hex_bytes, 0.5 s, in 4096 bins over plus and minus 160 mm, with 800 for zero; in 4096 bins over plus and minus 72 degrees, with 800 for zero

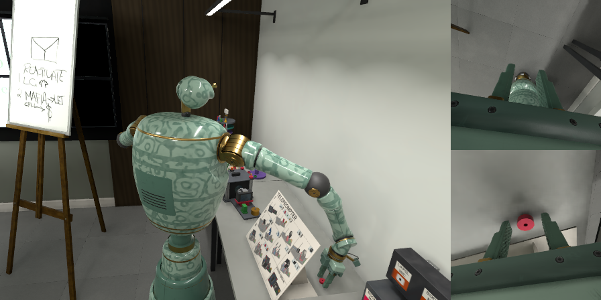R 447 901 922, -26 97 -2, 5 0 -100, 47. L -487 735 1765, 0 100 0, 97 0 24, 35. Base. Camera 919, 1 35 94, 100 -4 0

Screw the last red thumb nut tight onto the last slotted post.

7FB7FC7FB7FD8007F9FFF800800800800800800AF8800800800
